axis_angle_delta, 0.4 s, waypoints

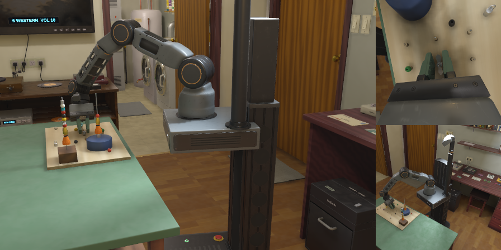R 499 -125 41, -12 65 -75, 98 19 1, 20. Base. Camera 289 1415 516, -13 -95 -29, -99 14 0

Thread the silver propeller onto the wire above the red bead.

position: 0.0 0.0 0.3; gripper: 0.9
